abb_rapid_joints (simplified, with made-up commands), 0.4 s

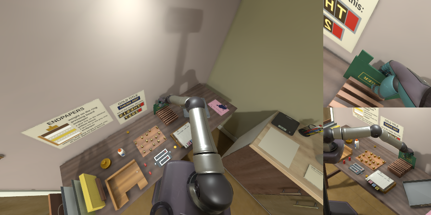R joints -13 87 20 47 26 15 -66, 700 333 106, 5 7 -100, 64 76 9, 15, tips 15 32 124, 21 62 125, 4 62 125, -12 62 122, -28 64 110. Torso joints 896. Base. Camera 17 172 974, 60 14 -79, 22 -97 0
MoveAbsJ [-12.9,86.9,20.4,47.0,26.3,14.9,-65.7], v10, fine, tool0;
g_MoveTo 14.5;
Set_thumb [15.3,32.1,124.4];
Set_index [20.9,61.5,125.5];
Set_middle [4.2,61.7,125.2];
Set_ring [-12.4,62.0,121.6];
Set_little [-28.0,64.4,109.6];
Set_torso [896.1];
Set_base [0.0,0.0,0.0];

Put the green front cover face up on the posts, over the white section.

MoveAbsJ [-13.0,88.2,20.9,45.7,25.8,14.7,-65.9], v20, fine, tool0;
g_MoveTo 13.0;
Set_thumb [15.3,34.6,124.4];
Set_index [20.8,59.0,125.5];
Set_middle [4.2,59.1,125.2];
Set_ring [-12.4,59.5,121.6];
Set_little [-28.0,61.4,109.7];
Set_base [0.0,0.1,0.0];
